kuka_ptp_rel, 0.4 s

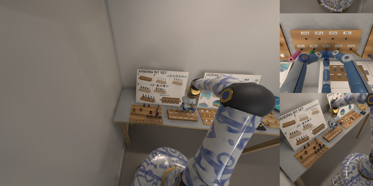R joints 8 30 12 99 -8 52 -69, 532 9 923, -1 0 -100, 24 97 0, 8, tips 0 -12 146, 11 6 146, -10 6 146. Torso joints 516. Base. Camera 14 180 1541, 65 25 -72, 36 -93 0

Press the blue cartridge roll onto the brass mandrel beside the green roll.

PTP_REL {A1 0.09, A2 -0.46, A3 0.07, A4 0.09, A5 0.09, A6 0.33, A7 -0.07}
GRIP(13.8)
SET_thumb({thumb_x 0.0, thumb_y -8.0, thumb_z 2.7})
SET_index({index_x 8.9, index_y 6.9, index_z 4.2})
SET_middle({middle_x -9.4, middle_y 3.6, middle_z 3.6})
